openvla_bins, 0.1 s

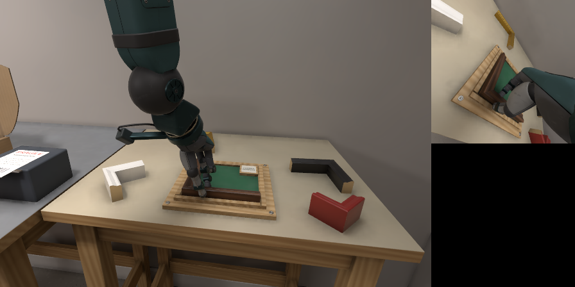R -21 89 493, 20 95 23, 30 -28 91, 8, tips 16 30 124, 16 62 126, 7 45 63. Camera 296, 2 -93 -36

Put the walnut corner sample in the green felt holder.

128 127 127 130 129 127 0 128 128 128 128 128 128 128 128 128
